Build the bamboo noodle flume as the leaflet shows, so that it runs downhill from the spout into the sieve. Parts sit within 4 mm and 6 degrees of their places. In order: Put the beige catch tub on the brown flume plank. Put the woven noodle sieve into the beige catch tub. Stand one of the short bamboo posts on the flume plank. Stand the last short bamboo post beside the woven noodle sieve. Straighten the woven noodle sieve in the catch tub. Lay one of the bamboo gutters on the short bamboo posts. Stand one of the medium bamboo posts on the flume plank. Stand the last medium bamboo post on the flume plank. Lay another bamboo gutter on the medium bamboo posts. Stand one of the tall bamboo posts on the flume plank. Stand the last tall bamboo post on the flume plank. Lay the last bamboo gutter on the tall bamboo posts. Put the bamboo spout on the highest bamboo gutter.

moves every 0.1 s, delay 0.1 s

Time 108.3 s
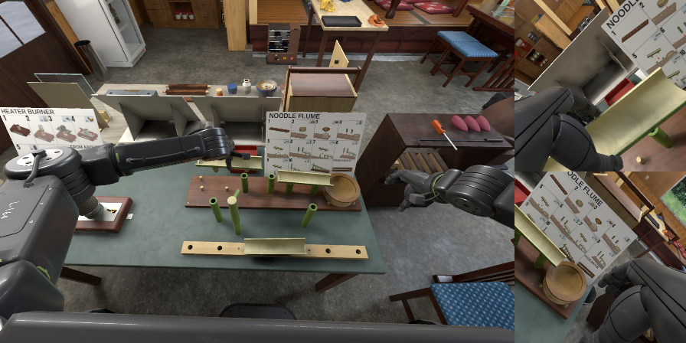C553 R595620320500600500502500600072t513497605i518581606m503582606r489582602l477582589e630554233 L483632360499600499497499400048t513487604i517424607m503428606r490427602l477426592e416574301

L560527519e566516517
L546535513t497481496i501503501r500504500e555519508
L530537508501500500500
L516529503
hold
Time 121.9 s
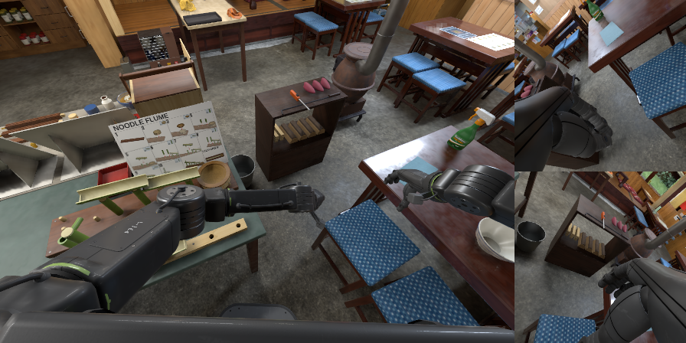C553 R594620320500600500501500600072t513497605i518581606m503582606r489582602l477582589e630554234 L548662330500600500428500431000t513462604i518454605m503458605r489458602l477456592e460597296

hold
hold
hold
hold
L494488500501497501500t500497499i499502499l500499500
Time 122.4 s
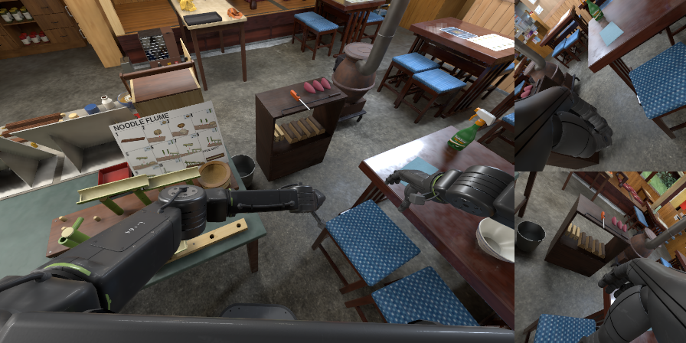C553 R594620320500600500502500600072t513497605i518581606m503582606r489582602l477582589e629554234 L548662330500600500428500431000t513462604i518454605m503458605r489458602l477456592e460597296

R499499499 L490478500502494502500t500505501i500495501m500493501r499492501l498493502
L478471502504491504500t500521502i501482501m499478502r499480501l498482503
L466471504505488505500t500531500i501475500m500471500r499472500l499475501
L455477507506486506500t500527499i499478499r501479499l502477498
L449484508506484507500m501487498e468495506
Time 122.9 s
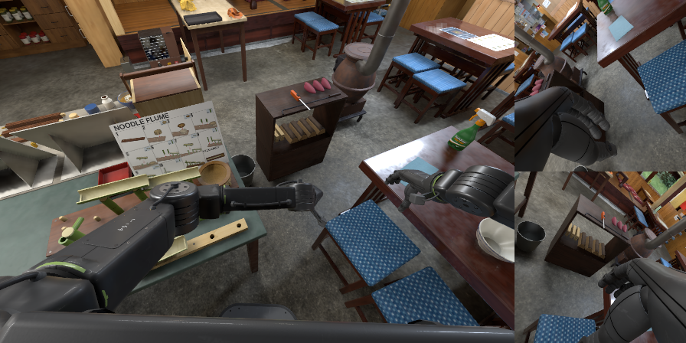C553 R594620320499600500502500600072t513497605i518581606m503582606r489582602l477582589e629554233 L541654331496600504435500424037t513484606i519435606m503435607r488435603l475435594e453596298

L448490508505484508500r501494499l502493498
L449495508505484508500l501497499
L450498507504484508500
L451499507504484508500
L452499507504483509500e481497500
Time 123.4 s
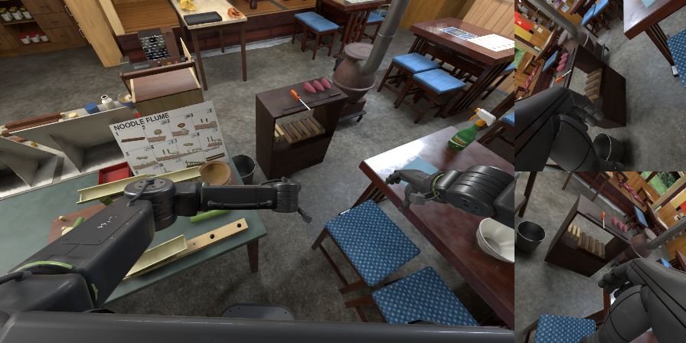C553 R595620320500600500502500600072t513497605i518581606m503582606r489582602l477582589e629554233 L522651334485598509452500412056t513495604i517426605m503426605r489426602l477425592e442595298

L454500507504484509500e487479512
L455501507503484510500e494456525
L454501508503484510500e501441531
L453502509502483510500e505440528
L451502509502482510500e509446522
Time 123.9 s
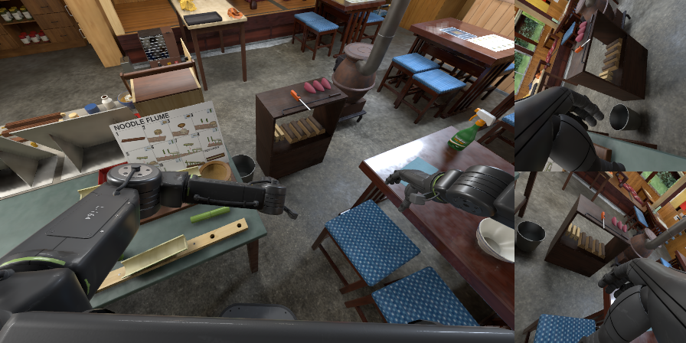C553 R595620320500600500502500600072t513497605i518581606m503582606r489582602l477582589e630554233 L504651337471595509472501404056t513495604i517426605m503426605r489426602l477425592e439581306

L451503509502482510500e511455516
L452505509501483510500e511466511
L453509509501483510500e510475507
L454512509500483510500e508486504
L455517509500483510500e509495502
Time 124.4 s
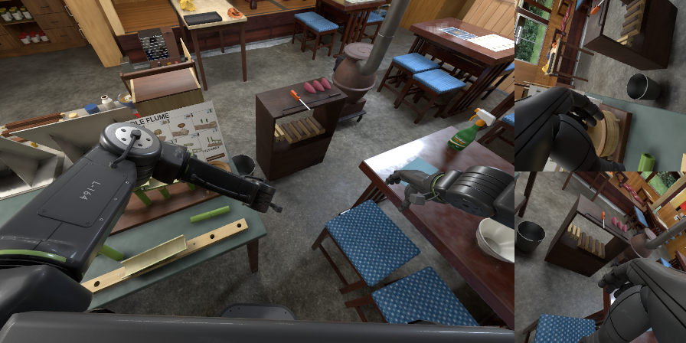C553 R595620320500600500502500600072t513497605i518581606m503582606r489582602l477582589e630554233 L486654340458591503494500400056t513495604i517426605m503426605r489426602l477425592e442568310

L456522509500483510500e507505499
L459529508499484510500e508516496
L463535507499484509500e510527493
L468543506499484509500e517536489
L474548505499484509500
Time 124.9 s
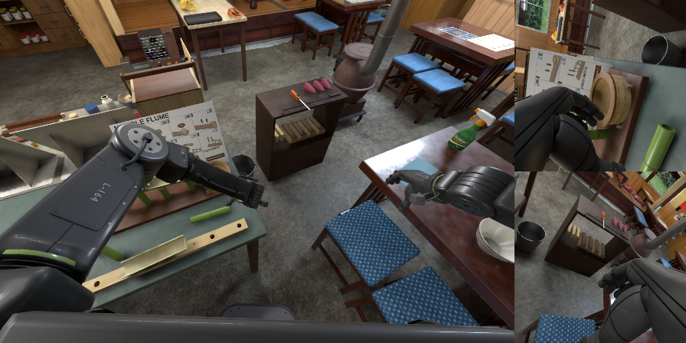C553 R595620320500600500502500600072t513497605i518581606m503582606r489582602l477582589e630554233 L470664343447585491517500401056t513495604i517426605m503426605r489426602l477425592e445574309

L482549503499486508500
L488545501499489507500
L494532499499493504500
hold
hold
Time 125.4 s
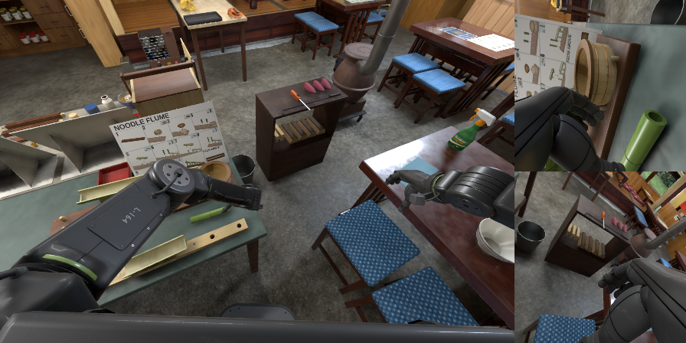C553 R595620320500600500502500600072t513497605i518581606m503582606r489582602l477582589e629554233 L463681344442579480533500406056t513495604i517426605m503426605r489426602l477425592e454590302

L499502499
hold
hold
L498509499t500495500i500503500m500503500r500503500l500502500
L496519499t500493500i500505500m500505500r500505500l500505500
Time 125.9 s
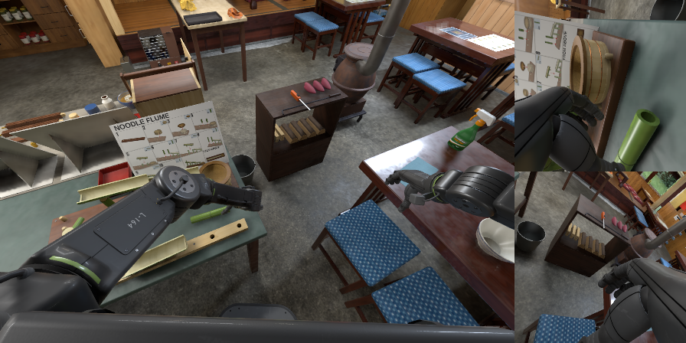C553 R595620320500600500501500600072t513497605i518581606m503582606r489582602l477582589e630554233 L463683344442579480533500406054t513494604i517427605m503427605r489427602l477425592e455591301

L490526496m500505500r500505500e506527481
L486528494t500495500i500505500m500505500r500505500l499504500e502529479
L484524494t500496500i500505500m500505500r500505500l499505500e499525482
L485519494t500496500i500505500m500505500r500505500l500505500e499519486
L490511496t500497500i501505500m500505500r500505500l500505500
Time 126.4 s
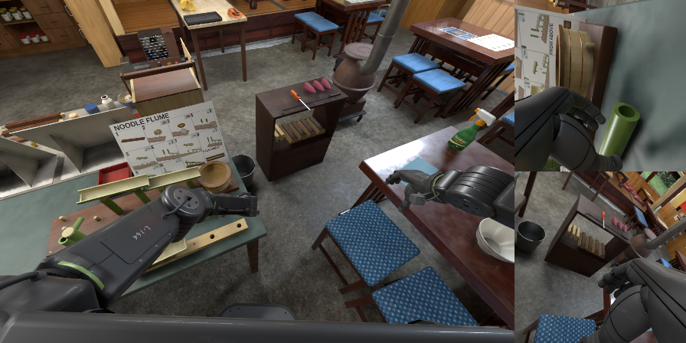C553 R595620320500600500502500600072t513497605i518581606m503582606r489582602l477582589e630554233 L459692343442579479533500406038t513486604i517435605m504435605r489435602l477434592e456600294

Lt500496500i501505500m500505500r500505500l500505500
Li500505500m500505500r500505500l500505500
Lt500497500i500505500m500505500r500505500l500505500
Lt500497500i500505500m500505500r500505500l500505500
Lt500497500i500505500m500505500r500505500l500505500
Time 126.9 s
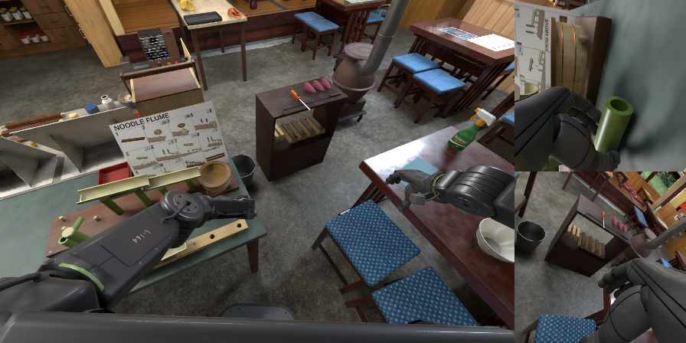C553 R595620320500600500502500600072t513497605i518581606m503582606r489582602l477582589e629554233 L458694343442579480533500406026t513481604i518443605m504443605r489443602l477441592e456601293

Lt500497500i500505500m500505500r500505500l500505500
Lt500501500i500506500m499500500r500505500l500505500
Lt500494499i500503499m500501499r500504500l500504500
Lt501482495i499507497m500504498r500503500
Lt503471490i499512495m501507497
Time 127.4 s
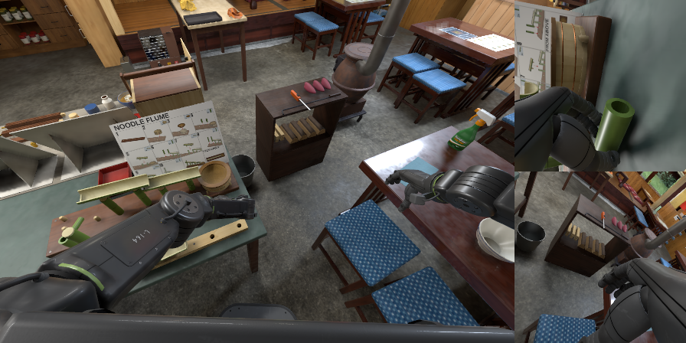C553 R595620320500600500502500600072t513497605i518581606m503582606r489582602l477582589e630554233 L458694343442579480533500406022t513480604i518446605m503445605r489449602l477448592e456601293

Lt503472489i499515494m500508497
L499498499t503473490i500517494m500510497r500501500l500501500
L499489499l500502500
L499478500501500499500r500501500
L500465501502500495500m501510496
